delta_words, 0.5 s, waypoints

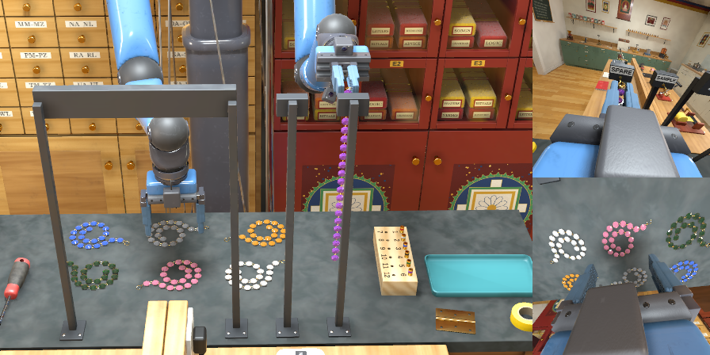R -178 1091 1415, 0 100 0, -100 0 -8, 94. L 144 736 1338, 2 0 -100, -100 0 -2, 13. Base. Camera 1213, 0 57 82, 100 -1 0

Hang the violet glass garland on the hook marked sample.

R right 0 L left 69 up 1 away 4 tipaway 0 close 3 B500500500
